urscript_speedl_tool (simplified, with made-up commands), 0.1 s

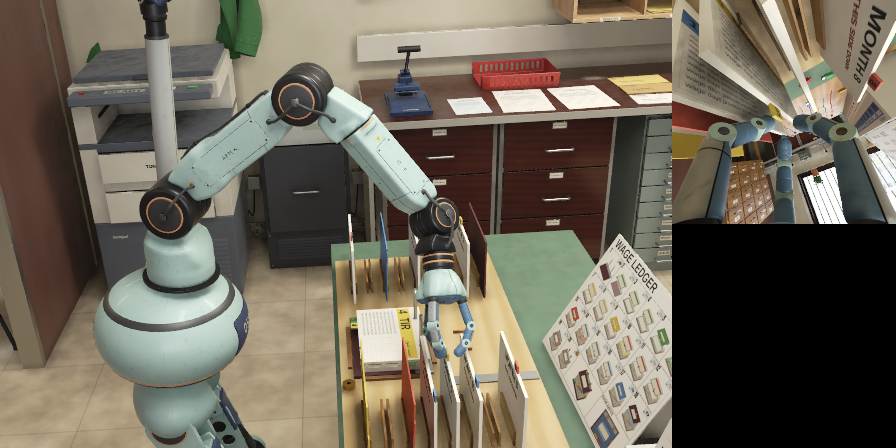R 158 869 1235, 2 77 -64, 51 -56 -65, 25, tips 0 -20 146, 18 10 147, -18 11 146. Base. Camera 1058, -2 44 90, 100 5 0

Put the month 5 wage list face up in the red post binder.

speedl(in_tool([0.023, -0.038, 0.053, 0.00, 0.00, 0.00]), a=5)
rq_move(209)
set_thumb([0.000, 0.000, 0.000])
set_index([0.000, 0.000, 0.000])
set_middle([0.000, 0.000, 0.000])
set_base([0.000, 0.000, 0.00])
